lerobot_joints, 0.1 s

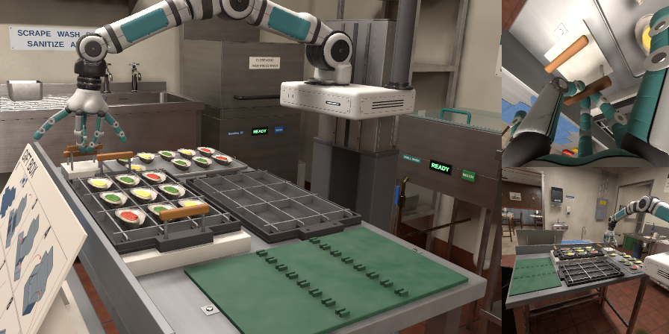R joints 12 63 52 1 58 -97, 791 -157 89, 12 -1 -99, 11 99 0, 13, tips 0 -15 146, 111 -36 129, 8 12 149, -8 12 149, -111 -36 130. Torso joints 769. Base. Camera 1187 1079 377, -59 -77 -26, -80 60 3
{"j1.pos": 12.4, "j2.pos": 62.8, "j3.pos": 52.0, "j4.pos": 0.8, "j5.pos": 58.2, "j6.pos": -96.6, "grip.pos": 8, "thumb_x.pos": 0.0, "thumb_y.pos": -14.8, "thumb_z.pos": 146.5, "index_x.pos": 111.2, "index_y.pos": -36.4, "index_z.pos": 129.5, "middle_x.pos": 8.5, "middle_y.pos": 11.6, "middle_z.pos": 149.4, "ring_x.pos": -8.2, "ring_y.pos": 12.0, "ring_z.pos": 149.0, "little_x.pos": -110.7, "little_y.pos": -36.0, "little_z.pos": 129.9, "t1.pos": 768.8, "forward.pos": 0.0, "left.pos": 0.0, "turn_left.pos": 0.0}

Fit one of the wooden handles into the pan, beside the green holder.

{"j1.pos": 11.7, "j2.pos": 58.4, "j3.pos": 54.7, "j4.pos": 0.7, "j5.pos": 60.0, "j6.pos": -95.8, "grip.pos": 0, "thumb_x.pos": 0.0, "thumb_y.pos": -10.7, "thumb_z.pos": 144.3, "index_x.pos": 111.5, "index_y.pos": -36.6, "index_z.pos": 129.1, "middle_x.pos": 7.6, "middle_y.pos": 7.3, "middle_z.pos": 147.7, "ring_x.pos": -7.6, "ring_y.pos": 9.4, "ring_z.pos": 148.1, "little_x.pos": -111.5, "little_y.pos": -36.3, "little_z.pos": 129.1, "t1.pos": 768.8, "forward.pos": 0.0, "left.pos": 0.1, "turn_left.pos": 0.0}
